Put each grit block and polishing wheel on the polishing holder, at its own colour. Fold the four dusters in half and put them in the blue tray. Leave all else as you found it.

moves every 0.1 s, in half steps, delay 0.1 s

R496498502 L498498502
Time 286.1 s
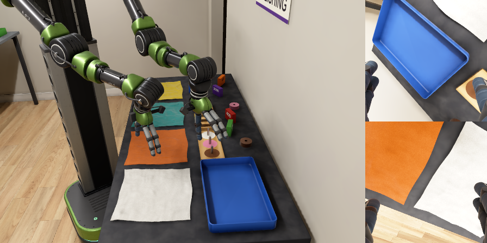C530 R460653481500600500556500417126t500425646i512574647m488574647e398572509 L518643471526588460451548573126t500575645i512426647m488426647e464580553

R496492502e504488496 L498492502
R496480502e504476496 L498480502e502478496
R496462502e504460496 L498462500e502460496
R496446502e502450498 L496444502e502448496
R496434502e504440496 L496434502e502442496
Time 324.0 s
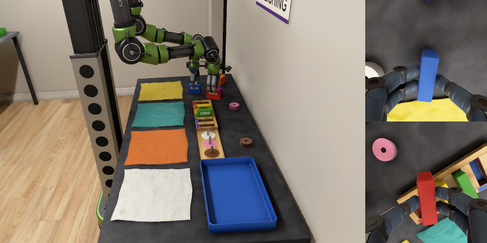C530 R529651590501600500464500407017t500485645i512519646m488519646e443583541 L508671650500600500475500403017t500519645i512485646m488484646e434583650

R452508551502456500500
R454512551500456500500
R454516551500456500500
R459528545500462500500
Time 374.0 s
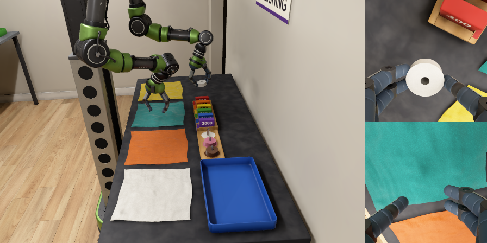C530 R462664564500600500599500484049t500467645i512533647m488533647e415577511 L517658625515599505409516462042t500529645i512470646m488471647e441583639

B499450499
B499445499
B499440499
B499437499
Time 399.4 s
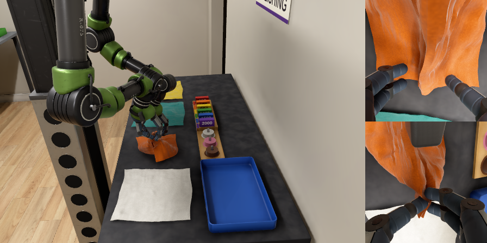C530 R466655493528596501596472505000t500494642i512506644m488507645e432580417 L462675531503600500400503495052t500535646i512466647m488466646e410577564

L500522500
L498518500500500504500
hold
hold
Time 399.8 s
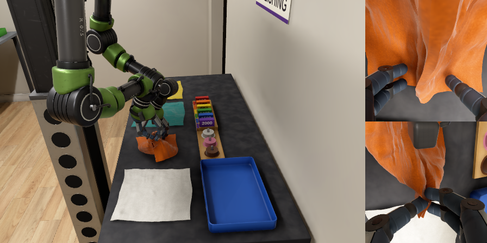C530 R466655493528596501596472505000t500494642i512506644m488507645e432580417 L462678531501600500400501495052t500535646i512466647m488466646e412578562

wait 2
L502502500t500495500i500506500m500505501
L504504500m500505501
Lt500495500m500505500
Lt500494500i500506500m500506500
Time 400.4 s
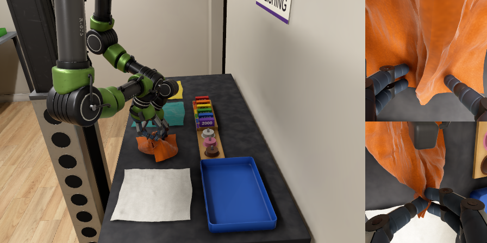C530 R466655493528596501596472505000t500494642i512506644m488507645e432580417 L463679531500600500400500495044t500532646i512471647m488470647e413579562

Lt500494500i500506500m500506500
Lt500494500i500506500m500506500
Lt500494500i500506500m500506500
Lt500494500i500506500m500506500
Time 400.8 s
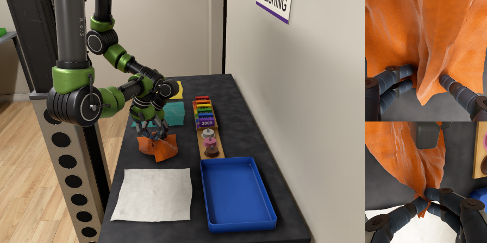C530 R466655493528596501596472505000t500494642i512506644m488507645e432580417 L463679531501600500400500495032t500525646i512477647m488476647e413579562

Lt500494500i500506500m500506500
Lt500494500i500506500m500506500
Lt500494500i500506500m500506500
Lt500494500i500506500m500506500
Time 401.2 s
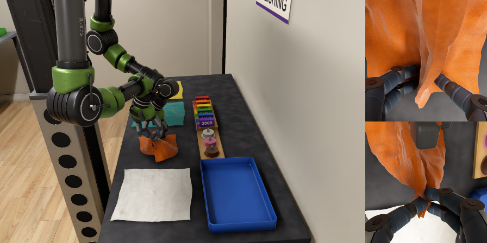C530 R466655493528596501596472505000t500494642i512506644m488507645e432580417 L463679531501600500400501495018t500518646i512483647m488483647e413579562

Lt500494500i500506500m500506500
Lt500494500i500506500m500506500
Lt500494499i500506499m500506499
Lt500494499i500507499m500506499
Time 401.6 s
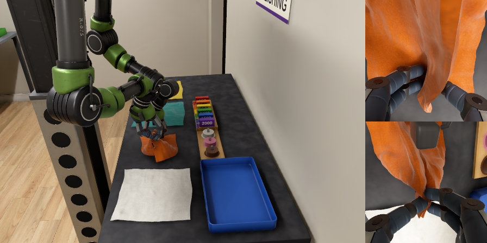C530 R466655493528596501596472505000t500494642i512506644m488507645e432580417 L463679531501600500400501495005t500512646i512490647m488489647e413579562

Lt500494500i500506500m500506500
Lt500495500i500505500m500505500
Lt500494500i500506500m500506500
Lt500499499i500506499m500507499
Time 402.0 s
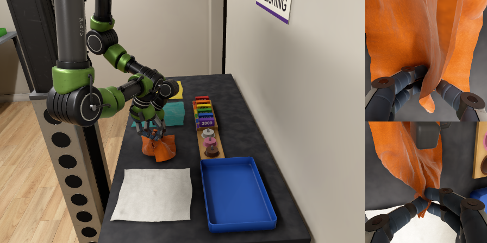C530 R466655493528596501596472505000t500494642i512506644m488507645e432580417 L463679531501600500400501495000t500509647i512494648m488493648e413579562

Lt500486493i500511495m500511495
Lt500475486i500520490m500520490
Lt500467479i500525485m500525485
hold
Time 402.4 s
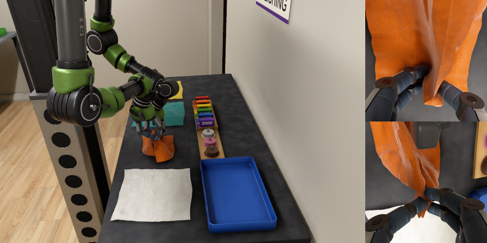C530 R466655493528596501596472505000t500494642i512506644m488507645e432580417 L463679531501600500400501495000t500508646i512496648m488495648e413579562

Lt500469480
hold
hold
hold
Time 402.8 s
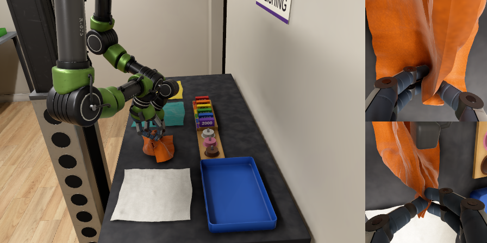C530 R466655493528596501596472505000t500494642i512506644m488507645e432580417 L463679531501600500400501495000t500507646i512496647m488496647e413579562

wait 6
R500494500500500498500 L500490506500500498500
R500490500 L499478512500500494500
R498484500500500496500 L499464518501500490500
R498478500500500494500 L498454522501500486500
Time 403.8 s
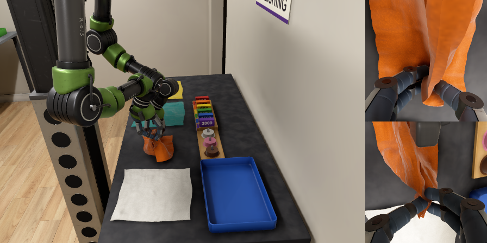C530 R466655493528596501596472505000t500494642i512506644m488507645e432579416 L463677532502600500400502495000t500506646i512496647m488496647e410578563

R498476500501500492500 L498446526501500482500
R498472500501500492500 L500442526501500480500
R498472498501500492500 L502442522502500476500
R500470498501500490500 L505442520502500476500
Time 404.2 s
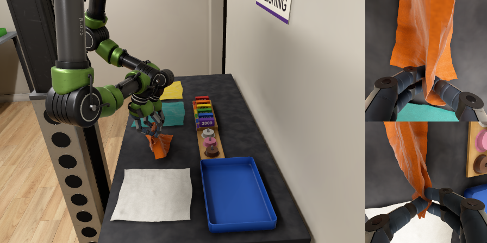C530 R466650493532595502595468505000t500494642i512506644m488507645e432579414 L463668536512599500401512495000t500506646i512496647m488496647e400573565

R504468496501500488500 L507442515502500474500
R506466494501500488500 L509440511502500474500
R511464489499500488500 L510440503502500474500
R513462487499500486500 L512442499502500476500
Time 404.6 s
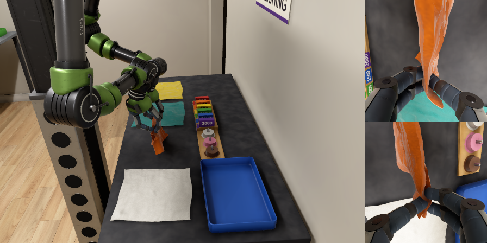C530 R467645493538592502592462505000t500494642i512506644m488507645e432578412 L465658538526596501404526495000t500506646i512496647m488496647e392568570

R517462485501500484500 L515442493502500478500
R517462483501500484500 L517444489502500478500
R517466483501502486500 L517450487501500480500
R515468485499502488500 L515456489501500482500
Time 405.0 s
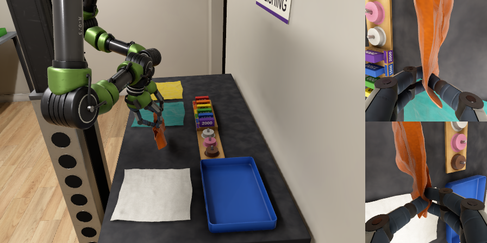C530 R470639491546589503589454504000t500494642i512506644m488507645e432577408 L468648537539592502408539496000t500506646i512496647m488496647e391565579

R513476487499500490500 L513466491501500486500
R511482489499500492500 L511474493501500490500
R507490492500500494500 L504486496
hold
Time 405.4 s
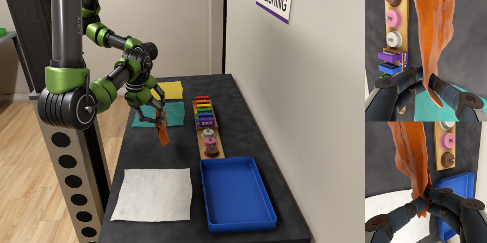C530 R472635489551586503586449504000t500494642i512506644m488507645e431576407 L470642535546589502411546496000t500507646i512496647m488496647e392564584

hold
hold
hold
hold
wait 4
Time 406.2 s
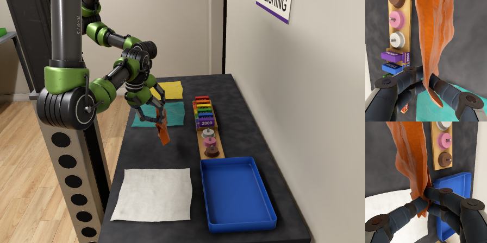C530 R472634489552586503586448504000t500494642i512506644m488507645e432576406 L470642535546589502412546496000t500507646i512496647m488496647e392564584

R507500480 L507500484
R515498461 L515500465500500498500
R527496436 L527498438
R534496418 L534498420502500498500
R541496407 L539496409502500498500
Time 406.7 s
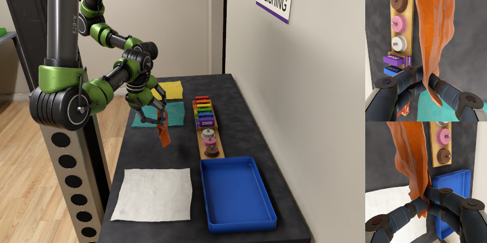C530 R475634483551586503586448504000t500494642i512506644m488507645e424573403 L473641529547588502412547496000t500507646i512496647m488496647e402568586

R541496403 L539496403
R541496401 L539496403500500496500
R541496403 L541496403
R543496405 L545496405
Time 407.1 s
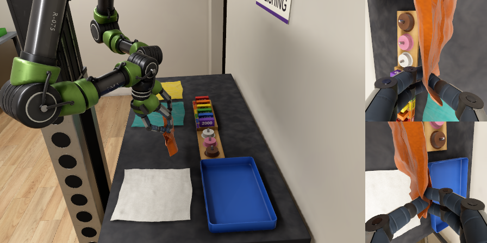C530 R481633469551586503586449504000t500494642i512506644m488507645e411570404 L479641515549587503413549496000t500507646i512496647m488496647e414574582

R547496409 L549496407500500498500
R553496412 L555498412
R560496414 L560498414500500498500
R568498419496502500500 L568500419
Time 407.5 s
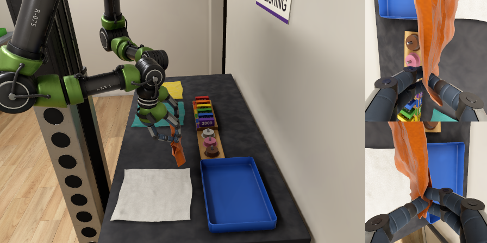C530 R488633454551586503586449504000t500494642i512506644m488507645e395568422 L486640500550586503414550496000t500507646i512496647m488496647e425580570

R572498423 L574500423
R577500427 L579500428
R581500432 L583500434
R585500438498502502500 L587502440
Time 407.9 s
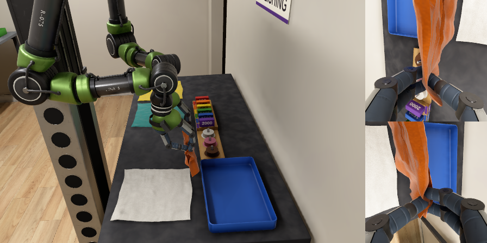C530 R500632441551586502586449504000t500494642i512506644m488507645e401573440 L498640487551586503414551496000t500507646i512496647m488496647e435583556

R588500446 L590502446
R592500453 L594504453500500502500
R595502457498500502500 L595504457
R597504459 L597506461500500502500
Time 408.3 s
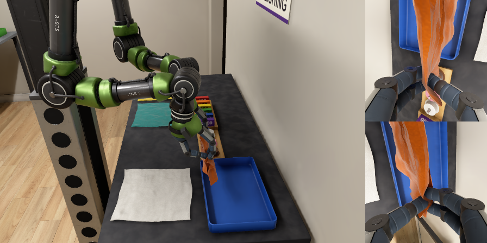C530 R517633430550586502586450504000t500494642i512506644m488507645e421580443 L515640476550586503414550496000t500507646i512496647m488496647e448582540

R597506463500500502500 L597506463500500502500
R595508465500500502500 L597508467500500502500
R595510467500500504500 L597512467500500504500
R595514469 L596516471500500506500
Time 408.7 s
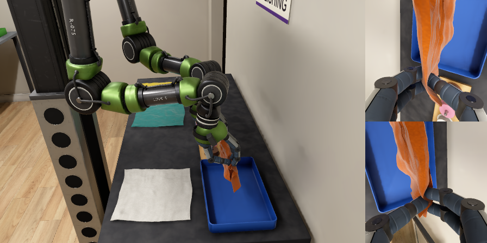C530 R533635424549587502587451504000t500494642i512506644m488507645e439583441 L531642470549587503413549496000t500507646i512496647m488496647e460578529

R592520473500500506500 L596522475500500506500
R582528482499500508500 L585530484499500508500
R569534491499500508500 L571536493499500508500
R550532500497500508500 L552536502499500508500
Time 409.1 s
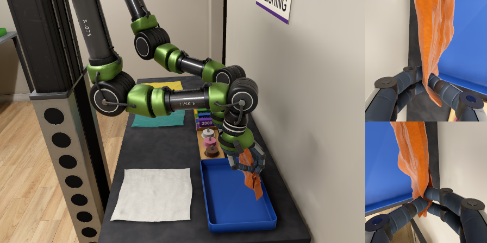C530 R548639419545589502589455504000t500494642i512506644m488507645e456582437 L546646465546589503411546496000t500506646i512496647m488496647e474571520

R534526502 L536528505500500506500
R518516503 L518518505
hold
R498500502500502500500
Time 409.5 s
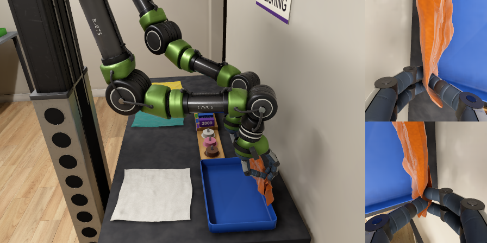C530 R554643419543590501590457505000t500494642i512506644m488507645e461581436 L552650465543590503410543495000t500506646i512496647m488496647e480567517

R496498502
hold
L498500504500500502500
hold
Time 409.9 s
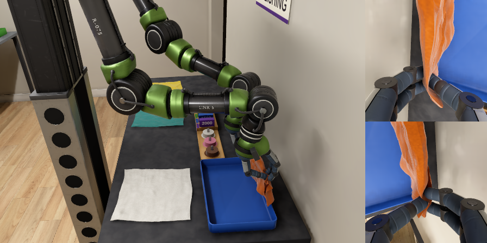C530 R555643419543591501590457504000t500494642i512506644m488507645e462581436 L553651465543590503410543495000t500506646i512496647m488496647e480566517

hold
hold
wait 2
R494506502 L496508504
R494516502 L494516504
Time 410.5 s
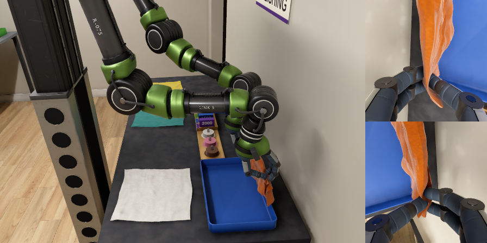C530 R555643419543591501590457504000t500494642i512506644m488507645e462581436 L553651465542591503410543495000t500506646i512496647m488496647e481566516

R492528503500498502500 L492528503500502502500
R490536503 L490534501
R488540503500498502500 L488540501498502504500
R484542503500500502500 L488540501
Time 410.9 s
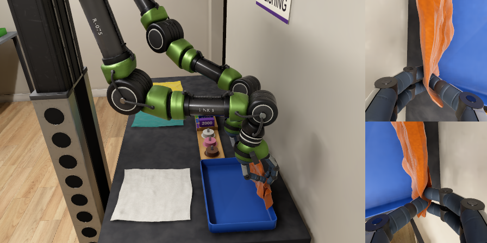C530 R554648419542591502591458505000t500494642i512506644m488507645e462581436 L552655465542591502409542496000t500506646i512496647m488496647e482565515

R480542503500500502500 L486540503
R478540502500500502500 L484536503500500502500
R474538502500500502500 L482532501500500502500
R472536500500500504500 L480530501500500504500
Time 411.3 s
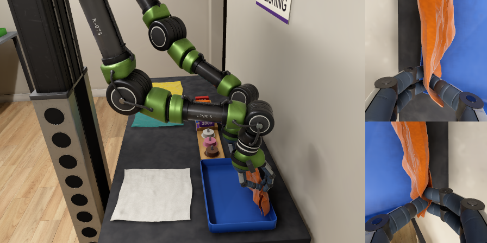C530 R551656420540591502591459505000t500494642i512506644m488507645e461581436 L550662465541591502409541496000t500506646i512496647m488496647e485562513

R470534500 L478528500
R468532500500500504500 L476524502
R464530499 L474522502
R464528499500500504500 L474520502
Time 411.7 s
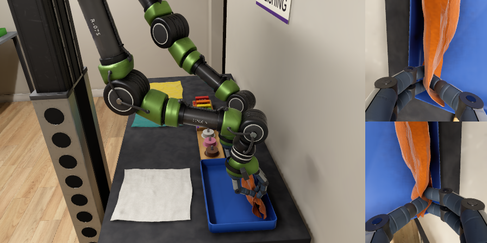C530 R546662419538592502592461505000t500494642i512506644m488507645e459582437 L547667465539592502408539496000t500506646i512496647m488496647e486560511

R462526499 L470520502
R462526499 L468518502
R460526499500500502500 L468516502
R462524499 L466516502
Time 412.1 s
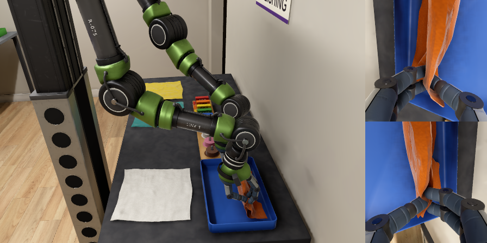C530 R540666419537593502593463505000t500494642i512506644m488507645e455582437 L542671465539592502408539496000t500506646i512496647m488496647e483562511

R460524501500500504500 L466514502
R460524499 L464514501
R460522499 L464514501
R460522499500500502500 L464514499500500498500
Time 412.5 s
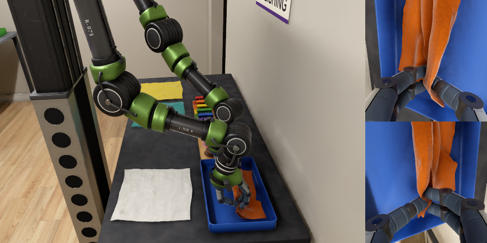C530 R534671419535593502593465505000t500494642i512506644m488507645e451583438 L537674465539592502408539496000t500506646i512496647m488496647e479565513

R462520499 L468514502
R468516500500500502500 L472510500
R474514500 L476508502
R480510501 L482506501
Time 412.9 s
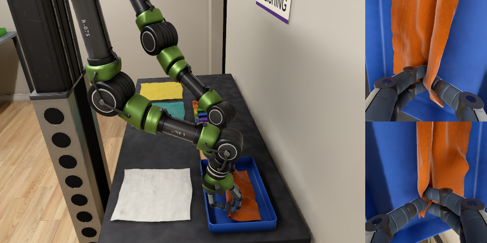C530 R528674418534594502594465505000t500494642i512506644m488507645e448583438 L532676465540592502408540496000t500506646i512496647m488496647e475568514

hold
hold
hold
hold
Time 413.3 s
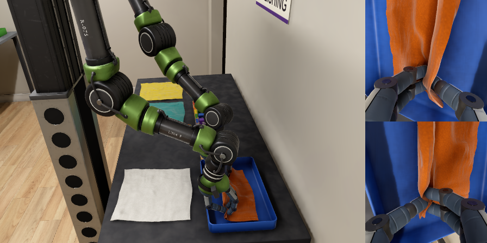C530 R527675418534594502594466505000t500494642i512506644m488507645e447583439 L530677464540592502408540496000t500506646i512496647m488496647e475568514

hold
R496498502t500517490i500486493m500485492 L496498502t500474483i500521488m500520488
R494496502t500504497i500498498m500497497 L494496502t500490493i500505495m500505495
R492496501t500488502i500511501m500511501 L492496501t500510499i500487499m500488499
R490496499t500482504i500516502m500516502 L490494503t500518500i500482500m500484500
R488494501t500480505i500518503m500517503 L490494501t500520501i500480500m500480500
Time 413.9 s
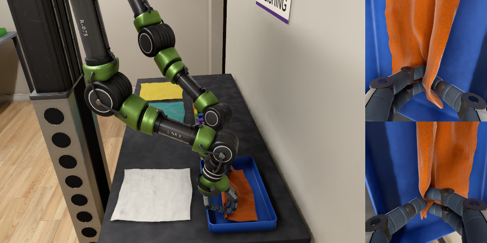C530 R526675418534594502594466505010t500486643i512513645m488514645e446583439 L529676465540592502408540496007t500513644i512488646m488489646e473569515

R488494501t500488503i500511502m500510502 L488492501t500513501i500487501m500487501
R484492501500500502500i500504501 L488490501t500504500i500495500m500494500
R480486501500500504500t500496500 L482486501498500502500
R464472501499500508500t500497500m500499500 L464470499498500506500t500499500
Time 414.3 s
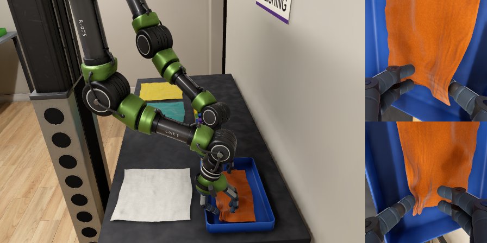C530 R524674418533594502594467505030t500476646i512524647m488523647e445583439 L528675464539592502408539496031t500525645i512476646m488476646e471571517

R446458502499500510500 L440456502499500512500
R432452503499500510500 L423448504499502514500
R425452505499502508500t500499500 L415450506499502514500
R425458507499502508500 L413456508499502512500
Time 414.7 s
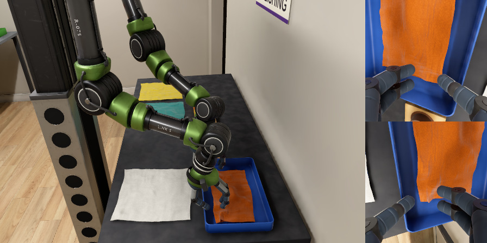C530 R514667418528596502596472504031t500475646i512523647m488523647e436583442 L517668465533594501406533496031t500524645i512476646m488477646e462577525

R429462509t500496500i500504500m500505500 L411460510499502510500t500505500i500495500m500495500
R429468509498502506500t500491500i500510500m500510500 L411466510499502510500t500510500i500491500m500490500
R427474511498504506500t500492500 L409472511499502512500i500491500
R421484510499504508500 L409482511499502514500
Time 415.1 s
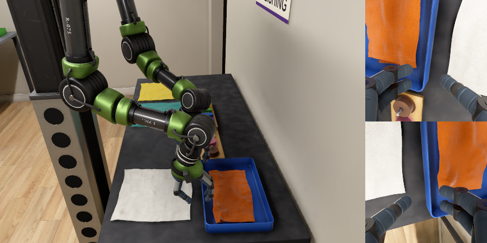C530 R502661420525597501597475503045t500468646i512530647m488530647e426581445 L502662466527596500404527497045t500532645i512470647m488469646e453580532

R415492510499504510500 L407490513501504514500
R411502510499502512500 L407502511501504516500
R409512509499502514500 L409510509499504516500
R411520508499502516500 L413522510499502518500
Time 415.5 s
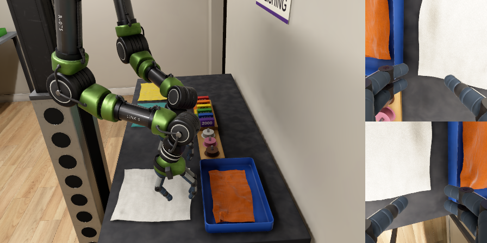C530 R488661421518598500598482502050t500466646i512533647m488532647e417579449 L487661468519598500402519499050t500534645i512467647m488467646e447582537

R433518507499502514500 L421526510499502518500
R462512505 L443522508
hold
hold
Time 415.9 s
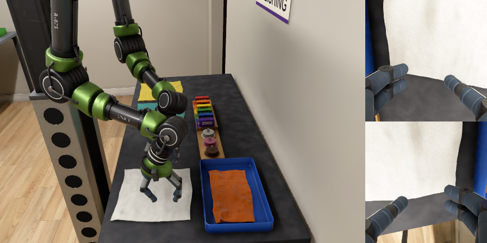C530 R479664422513599500599487501050t500466646i512533647m488532647e414578451 L476665469512599499401512500050t500534645i512467647m488467646e445582540

hold
hold
R500498502
R502498504 L500498502500498500500 B500500497
R506498506500498500500 L502498506 B500500494
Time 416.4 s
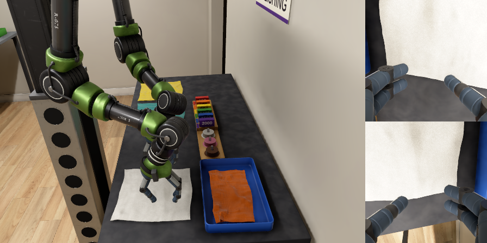C530 R479664422512599500599488501050t500466646i512533647m488532647e414578451 L476665469511599499401511500050t500534645i512467647m488467646e445582540

R509500509500494500500 L503498510500496500500 B500500490
R515500513 L505500512500494500500 B500500487
R519500517500492498500 L505500514500492500500 B500500485
R523498520500492498500 L507500519500490500500 B500500483
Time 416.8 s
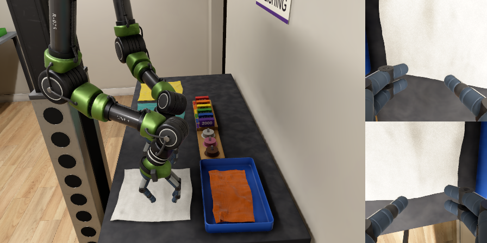C530 R479664421512599499599488500050t500466646i512533647m488532647e413578449 L476665469511599499401511500050t500534645i512467647m488467646e446582540

R524498522500490500500 L507500521500490500500 B500500481
R526498524500488500500 L508500523500488500500 B500500479
R526498526500488500500 L508500523500488500500 B500500478
R528500526502488500500 L508498525500488500500 B500500477
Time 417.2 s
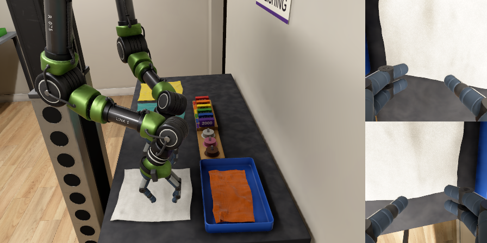C530 R479664421512599499599488500050t500466646i512533647m488532647e411579446 L476665469511599499401511500050t500534645i512467647m488467646e448583541

R528500526502488500500 L508498525500488500500 B500500477
R528500526500488500500 L508500525500488500500 B500500477
R526498526500488500500 L508500525500488498500 B500500478
R526498524500488498500 L508500523500490498500 B500500480
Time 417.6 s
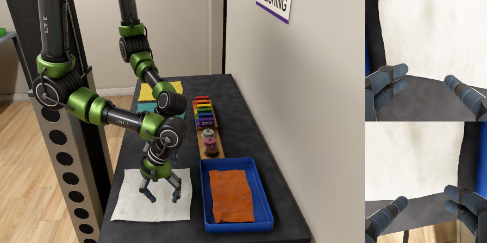C530 R479664422512599500599488500050t500466646i512533647m488532647e410580443 L476665469511599499401511500050t500534645i512467647m488467646e450583543

R524498522500490498500 L507500521500490500500 B500500481
R520500522500490500500 L507500519500492500500 B500500483
R519500517500492500500 L507498517500492500500 B500500486
R515500515500494500500 L505498514500494500500 B500500489
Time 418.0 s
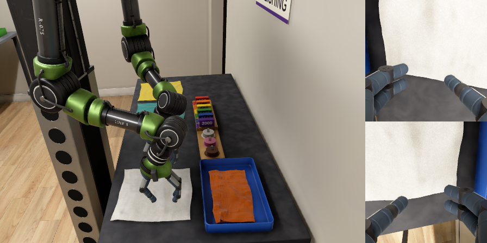C530 R479664422513599500599487501050t500466646i512533647m488532647e410580442 L476665469511599499401511500050t500534645i512467647m488467646e451583543

R511498511500496500500 L503500510500494500500 B500500492
R507498509 L501500508 B500500495
hold
hold
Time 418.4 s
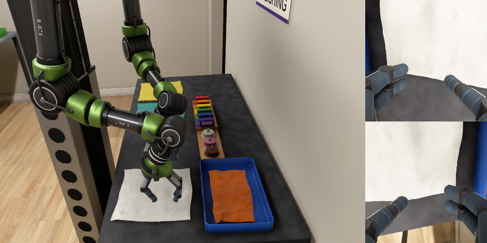C530 R480664422512599500599488501050t500466646i512533647m488532647e410581440 L476665469511599499401511499050t500534645i512467647m488467646e451583544

hold
L502498500i500501500
L516494499500500496500t500491500i500509500m500509500
L534490498501498490500t500488500i500512500m500511500
